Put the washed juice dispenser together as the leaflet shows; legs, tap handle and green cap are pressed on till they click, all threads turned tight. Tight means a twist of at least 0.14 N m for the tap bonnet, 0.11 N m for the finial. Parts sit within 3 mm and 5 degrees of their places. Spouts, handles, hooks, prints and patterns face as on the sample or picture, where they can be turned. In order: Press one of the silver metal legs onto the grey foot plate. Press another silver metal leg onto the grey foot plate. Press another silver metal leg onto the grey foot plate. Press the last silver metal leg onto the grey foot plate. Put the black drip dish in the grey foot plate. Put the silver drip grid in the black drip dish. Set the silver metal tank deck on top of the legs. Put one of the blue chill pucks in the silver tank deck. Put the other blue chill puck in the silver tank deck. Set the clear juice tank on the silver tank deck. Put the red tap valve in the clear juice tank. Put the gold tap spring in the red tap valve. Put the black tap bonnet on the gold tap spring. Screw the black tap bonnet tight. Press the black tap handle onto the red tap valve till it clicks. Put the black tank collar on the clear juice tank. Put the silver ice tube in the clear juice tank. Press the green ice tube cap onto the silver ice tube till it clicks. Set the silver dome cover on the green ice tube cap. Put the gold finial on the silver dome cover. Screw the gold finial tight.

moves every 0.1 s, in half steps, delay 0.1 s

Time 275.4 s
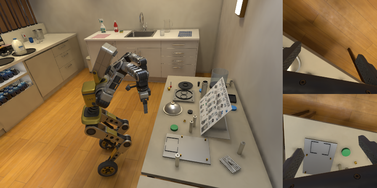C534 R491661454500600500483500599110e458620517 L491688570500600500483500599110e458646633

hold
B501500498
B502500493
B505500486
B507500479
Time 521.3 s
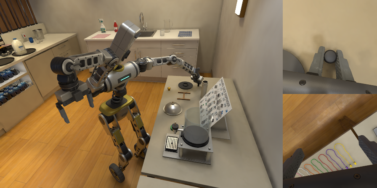C534 R427610383500600500563500578110e452575448 L632728626540582541572500430022e552642588

L496462495500502500500e480478539
L491450484498504501500e463474557
L481442464498508501500e447474568
L470442440500514500500
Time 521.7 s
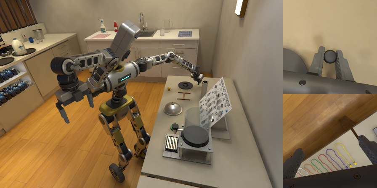C534 R427610383500600500563500578110e452575448 L631720624540582540571500429022e548637596

L462444424502520499500
L458448416500522500500
L458452415500524500500
L457456413500526500500
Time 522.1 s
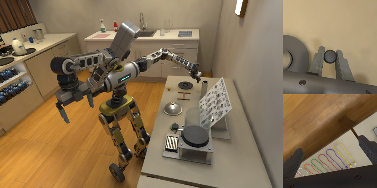C534 R427610383500600500563500578110e452575448 L623707609546582535561500421022e535634609

L454458409501528502500
L452460410501530502500
L452462410501532502500
L453462407499532502500e482502510
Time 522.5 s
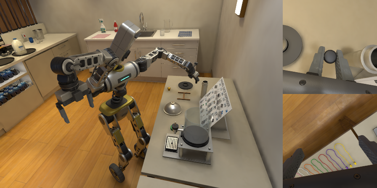C534 R427610383500600500563500578110e452575448 L614697590553581525543500410022e527633615

L453464407499532502500e491506505
L453464407501532502500e497502503
L452464408501532502500e504500499
L453462407499532502500e509500495
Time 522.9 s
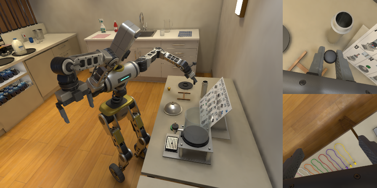C534 R427610383500600500563500578110e452575448 L604688570557581512520500402022e524633616

L453464407499530502500e518500490
L452464408500530500500e521504487
L452464408500530500500
L452464408500530500500
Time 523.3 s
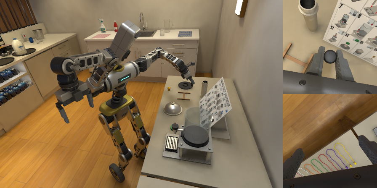C534 R427610383500600500563500578110e452575448 L593680549557582498497500400022e528634614

L452466408500528500500
L452466408500526500500
L452466408498526501500
L451466406499526502500
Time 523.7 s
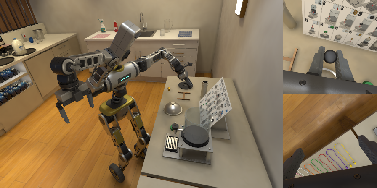C534 R427610383500600500563500578110e452575448 L582672529556582487476501403022e537633607

L451468406501524502500
L452470408500522500500
L450470409500522500500
L450470409500520500500e548474410
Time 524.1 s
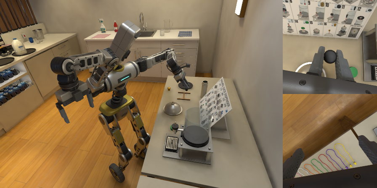C534 R427610383500600500563500578110e452575448 L571665509552582476458500409022e550630593

L449474407500518500500e543470406
L449476407498518501500e533472400
L449478407498518501500e523466401
L449480407500516500500
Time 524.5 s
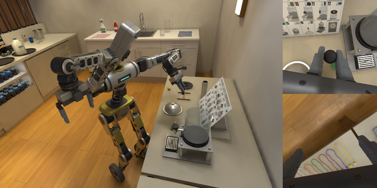C534 R427610383500600500563500578110e452575448 L560659488548582469446500416022e560624572

L449486407500514500500
L447492405498512501500
L447500405498512501500
L450506409500510500500
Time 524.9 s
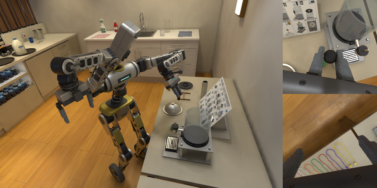C534 R427610383500600500563500578110e452575448 L548655468544582464437500422022e562619548

L454520416500508500500e482496412
L459532425498508501500
L468536443498506499500
L478536461500504500500
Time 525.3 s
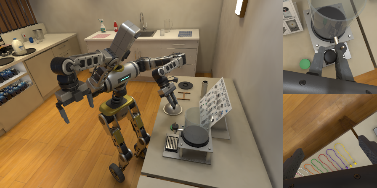C534 R427610383500600500563500578110e452575448 L538659449542582461432500427022e558618528

L487528477500504500500
L494518487
hold
L500502500
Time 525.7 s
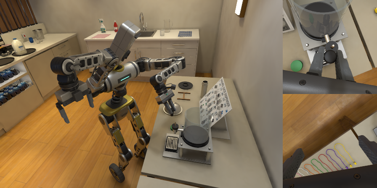C534 R427610383500600500563500578110e452575448 L534666443541582460430500429022e556621522

hold
hold
L504502493
L511504480
L517510468
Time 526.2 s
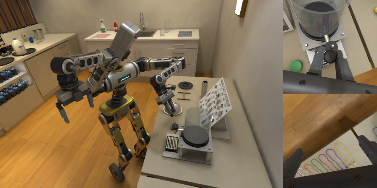C534 R427610383500600500563500578110e452575448 L535666442541582460430500429022e556622521

L520514463
L515518473
L509522487
L503520495
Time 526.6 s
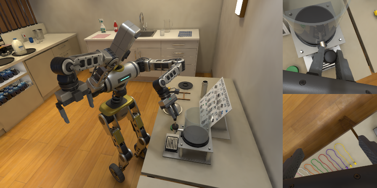C534 R427610383500600500563500578110e452575448 L538669435541582460430500428022e555624518

L499516498
hold
L500502500
hold
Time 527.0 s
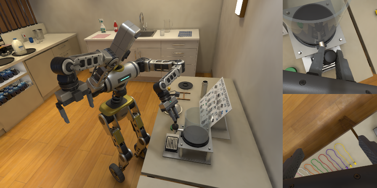C534 R427610383500600500563500578110e452575448 L539672434541582460430500429022e555626517

hold
L500506500
L500512500
L502514499
L504514499
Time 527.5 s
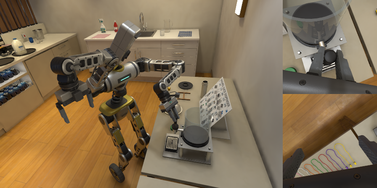C534 R427610383500600500563500578110e452575448 L539674434541582460430500429022e555626517

L506518500
L506524500
L508526500
L508530500
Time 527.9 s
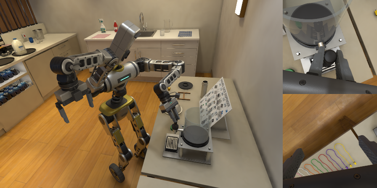C534 R426610384500600500563500578110e452575448 L539675434541581458430499429022e555627518

hold
L507532502
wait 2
L503522503
L499514504
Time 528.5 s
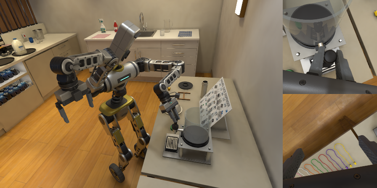C534 R426610384500600500563500578110e452575448 L539675434542581458430499429022e555627518

L497506505
L495500504505500503519
L497498503
L498498501
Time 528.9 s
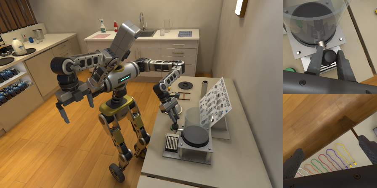C534 R427610383500600500563500578110e452575448 L539675434541582460430500429040e555627517

hold
L498498501
L495492504
L490482509
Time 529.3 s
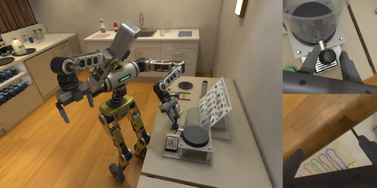C534 R427610383500600500563500578110e452575448 L538674434541582460430500429041e555627517

L484466517e499474504
L483454526500498500500
L495456539500496500500
L514466554501494502500
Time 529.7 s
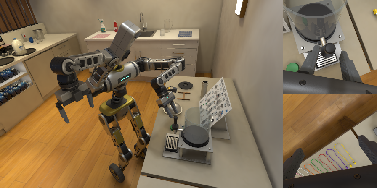C534 R426610383500600500563500578110e452575448 L535666439541582460431500428041e555622519

L533484574502490501500
L545504589502486501540
L552514595503484503540
L552520595503482503530
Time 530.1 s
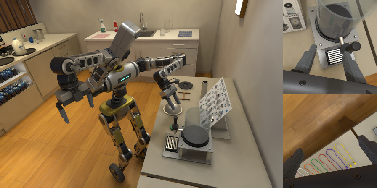C534 R427610383500600500563500578110e452575448 L543664456543583465437500422068e560621532

L552526595503480503500e512512595
L550528596503480503500e504510597
L548528596504478505500
L546530597504476505500
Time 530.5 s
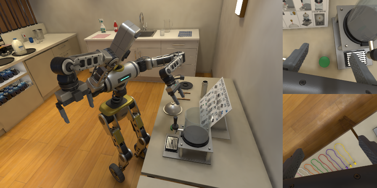C534 R427610383500600500563500578110e452575448 L554669477546585473449500414082e563624554

L544530597504474505500
L544530597504474505500
L543532600504472505500
L541530601504472505500
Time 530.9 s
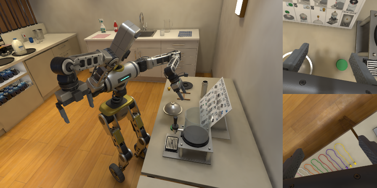C534 R427610383500600500563500578110e452575448 L564676499546587483467500406082e559629575

L538530599502472506500
L538530599502470506500
L536532600502470506500
L534532600502470508500
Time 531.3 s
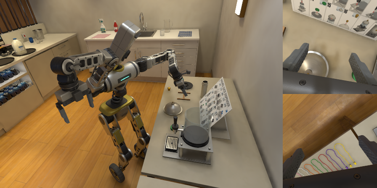C534 R427610383500600500563500578110e452575448 L572683521545589495488500401082e549632594

L534530600500468508500
L532530601500468506500
Re501500502 L530532602500470506500e443506548
L529532602500470506500e446508541
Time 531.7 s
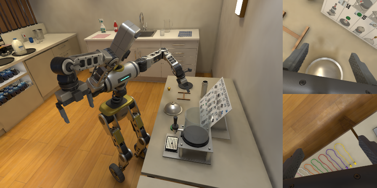C534 R427610383500600500563500578110e452575448 L580690544539592505512500401082e537632608

L528530600500470506500e450504536
L527530603500470506500
L524530601497470505500
L522530602497472505500
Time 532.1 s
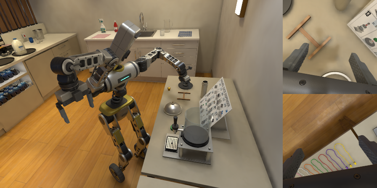C534 R427610383500600500563500578110e452575448 L586696566533594512535500406082e526633616

L522530602497474505500
L522530602497474505500e474504510
L520530602499476504500e481508508
L518532601499476504500e485504507
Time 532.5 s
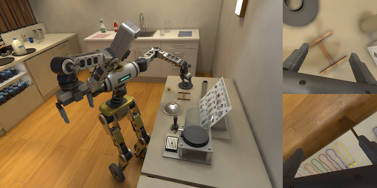C534 R427610383500600500563500578110e452575448 L591703589526595516553500415082e519633619

L514532602497478503500e491500505
L513532600497480503500e494504502
Re498500501 L510532597499484502500e500508500
L509530587501486502500e501508498
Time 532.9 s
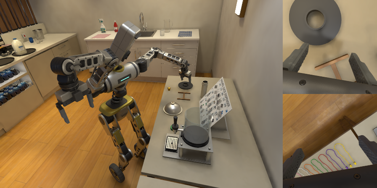C534 R427610383500600500563500578110e451576448 L594710611520596518566500425082e517634620

L507528571500490500500
L505526553500494500500
L503522532500496500500
L503516516500496500500
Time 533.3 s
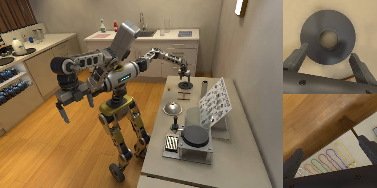C534 R427610383500600500563500578110e452575448 L595717626518597519571500429082e518636619

L502508506500498500500
L501502502
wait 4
L499500498
hold
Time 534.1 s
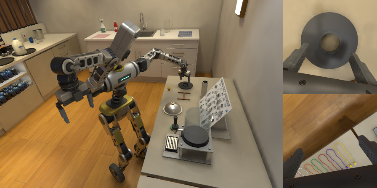C534 R427610383500600500563500578110e452575448 L595718627518597519572500430082e519636619

hold
hold
L502508501
L503518503
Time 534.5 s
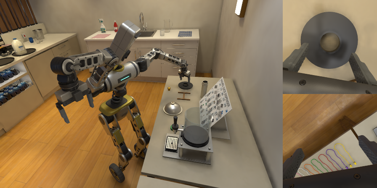C534 R427610383500600500563500578110e452575448 L595718627518597519572500430082e519636619

L506532505
L507542508
L509544508
L509540508
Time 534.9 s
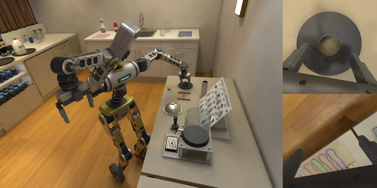C534 R427610383500600500563500578110e452575448 L597726628518597519572500430082e523637617

L506528507
L503516503
L501508502
hold
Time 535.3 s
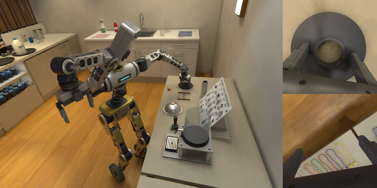C534 R427610383500600500563500578110e452575448 L598731629518597519572500430082e528638614

L500500500
L500500500500500500460
L500500500500500500460
L500500500500500500460
L500500500500500500490
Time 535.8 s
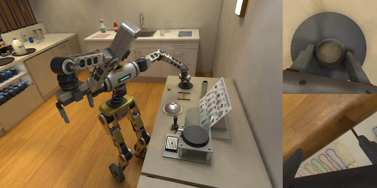C534 R427610383500600500563500578110e452575448 L598732629518597519572500430058e529638614

L500500500500500500490
L500500500500500500490
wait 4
L500490500e489502505
L499478498e484504511
L498462494
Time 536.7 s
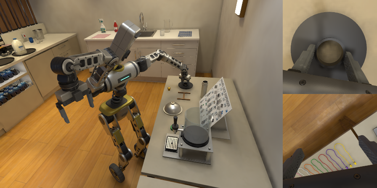C534 R427610383500600500563500578110e452575448 L598730629518597519572500430058e528638614

L495450485500502500500
L489450457500504500500
L483456428500508500500
L482460412500510500500e476492511
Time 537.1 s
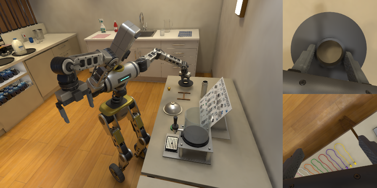C534 R427610383500600500563500578110e451575448 L596720622519597518570500429058e522636618

L482462405500512500500e487500506
L485464400498514501500
L485466400498514501500
L487466400500516500500
